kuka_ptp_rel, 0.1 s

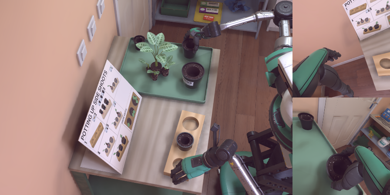R joints 83 110 -83 119 -126 67 -84, 396 -561 79, 22 8 -97, 32 -95 -1, 82, tips 15 2 124, 24 100 125, 6 97 125, -10 40 64, -21 39 58. L joints 90 58 -51 112 69 -97 45, 511 229 265, 0 0 -100, -100 0 0, 96, tips 15 12 123, 21 -106 124, 4 -106 125, -13 -107 122, -28 -104 102. Torso joints 234. Base. Camera 662 782 1561, -1 -57 -82, -100 6 -3

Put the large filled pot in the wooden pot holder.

R: PTP_REL {A1 0.05, A2 0.01, A3 0.18, A4 0.01, A5 0.15, A6 0.16, A7 -0.14}
R: GRIP(66.0)
R: SET_thumb({thumb_x 0.4, thumb_y 3.1, thumb_z -0.6})
R: SET_index({index_x 0.8, index_y -2.9, index_z 0.0})
R: SET_middle({middle_x 0.0, middle_y -2.2, middle_z -0.1})
R: SET_ring({ring_x 0.0, ring_y -0.1, ring_z -1.8})
